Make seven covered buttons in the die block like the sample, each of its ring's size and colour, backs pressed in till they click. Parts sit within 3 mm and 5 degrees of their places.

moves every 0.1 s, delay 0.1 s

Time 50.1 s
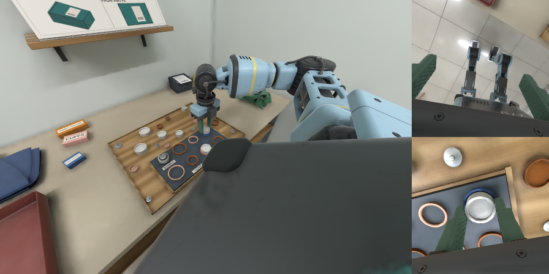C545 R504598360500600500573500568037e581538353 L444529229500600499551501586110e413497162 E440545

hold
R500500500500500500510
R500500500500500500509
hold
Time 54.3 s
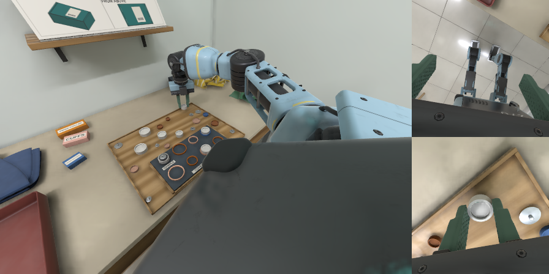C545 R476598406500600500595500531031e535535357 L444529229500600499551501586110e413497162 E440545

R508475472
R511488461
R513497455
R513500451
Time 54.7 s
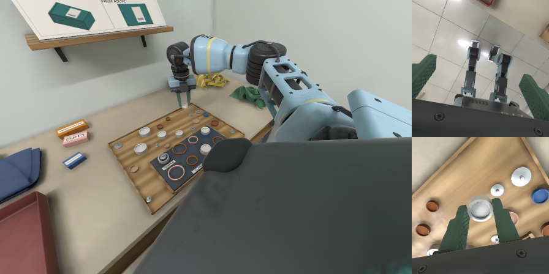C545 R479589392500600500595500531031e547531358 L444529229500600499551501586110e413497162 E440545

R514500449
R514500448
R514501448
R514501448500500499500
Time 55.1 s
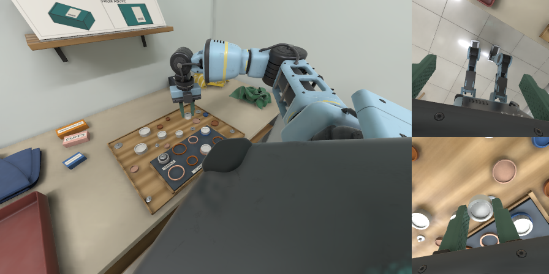C545 R485589370499600500595500531031e561532358 L444529229500600499551501586110e413497162 E440545

R513504451
R512507455
R508510469e507501498
R504513485e502501499
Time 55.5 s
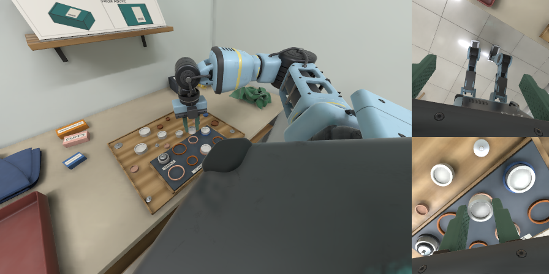C545 R491591350500600501595500531031e568534357 L444529229500600499551501586110e413497162 E440545

R501510495
R500505499499500500500
hold
hold
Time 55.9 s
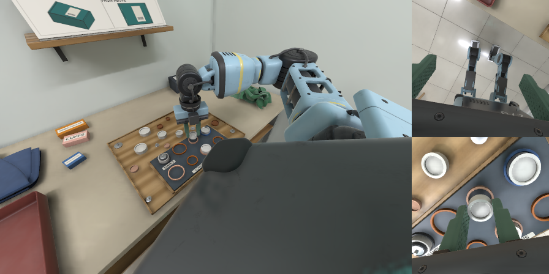C545 R492594347500600500595500531031e568534356 L444529229500600499551501586110e413496162 E440545

R499504500
R499509500
R500511501
R500509501
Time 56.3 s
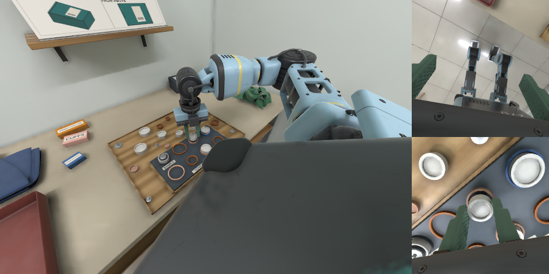C545 R491596347500600500595500531031e568534357 L444529229500600499551501586110e413496162 E440545

R500506500
R500504500
hold
R500501500500500500510
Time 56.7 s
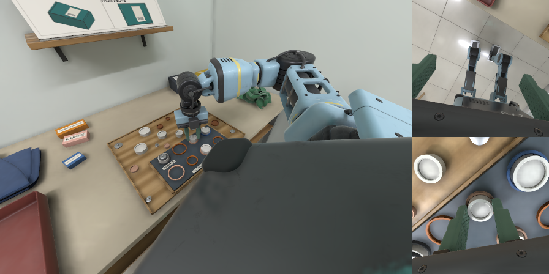C545 R491599348500600500595500531031e568535357 L444529229500600499551501586110e413496162 E440545

R500500500500500500509
hold
hold
R500499500
R500493500
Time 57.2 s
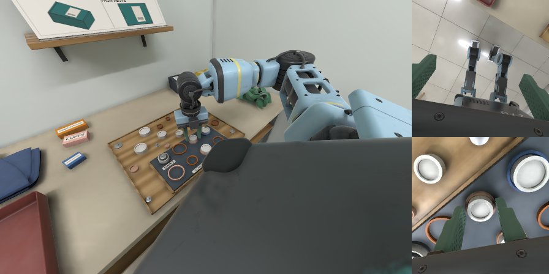C545 R491599348500600500595500531040e568535357 L444529229500600499551501586110e413496162 E440545

R498485501
R489478507
R478476514e479488503
R468486521e470488504
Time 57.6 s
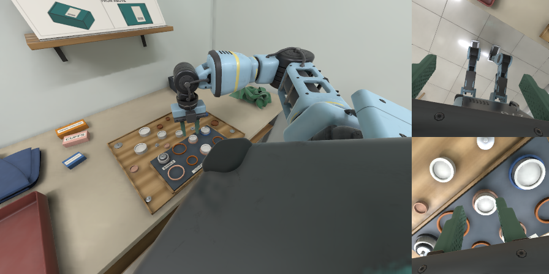C545 R488592350500600500595500531040e566534357 L444529229500600499551501586110e413497162 E440545

R465499523500500500503e466490503
R476510516e476498502
R488511509
R496507503
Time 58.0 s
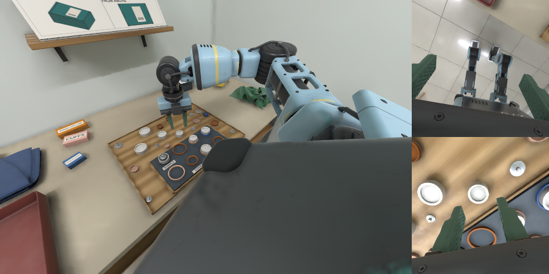C545 R476592358501600499595500531043e554530358 L444529229500600499551501586110e414497162 E441545

hold
R500501500
hold
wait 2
R500505500
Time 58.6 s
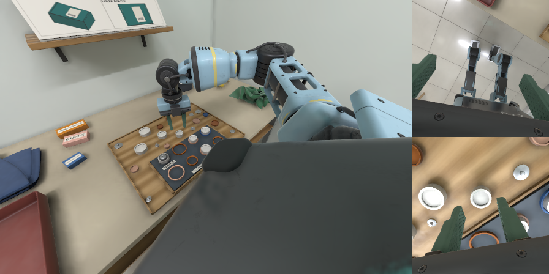C545 R475593358500600500595500531043e552531358 L444529229500600499551501586110e413497162 E440545

R500511500
R500516500
R500518500
R500515500
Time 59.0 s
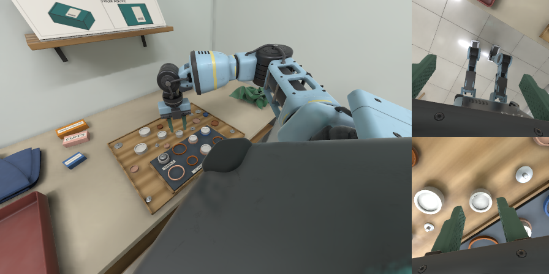C545 R475597358500600500595500531043e552532358 L444529229500600499551501586110e413497162 E440545

R500509500
hold
R500501500
R500500500500500500485
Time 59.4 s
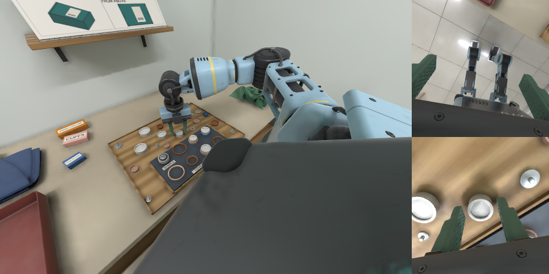C545 R476602358500600500595500531043e552534359 L444529229500600499551501586110e413497162 E440545

hold
hold
hold
R500499500
R500493500500500500496
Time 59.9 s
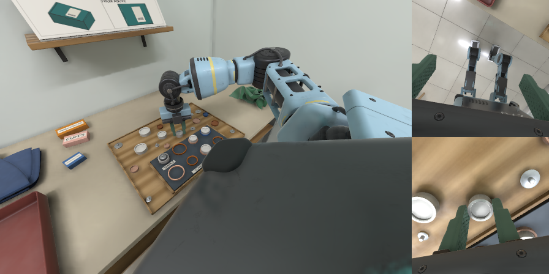C545 R476602358500600500595500531031e552534359 L444529229500600499551501586110e413497162 E440545

R501485499
R504474492
R508467482
R514475468e513491498
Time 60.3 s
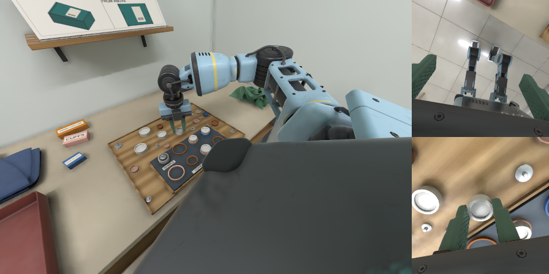C545 R476595357500600500595500531031e553532358 L444529229500600499551501586110e413497162 E440545

R520489457e514494498
R523498451
R523501451
R521505454
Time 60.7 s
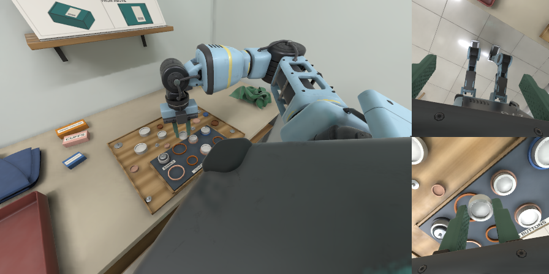C545 R484588339500600500595500531031e559530358 L444529229500600499551501586110e413496162 E440545

R519508459
R512511473
R505513488
R501509496
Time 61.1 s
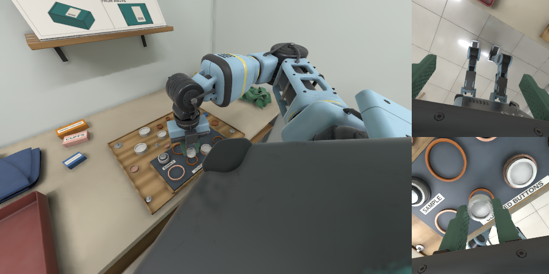C545 R492591323500600500595500531031e561531358 L444529229500600499551501586110e413497162 E440545

hold
hold
hold
R500505501
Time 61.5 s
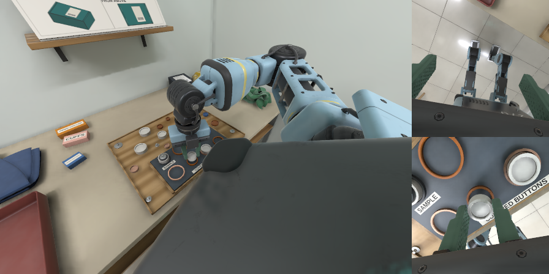C545 R492593321500600499595500531031e560532358 L444529229500600499551501586110e413497162 E440545

R500510501
R500510500
R500509500
R499507500
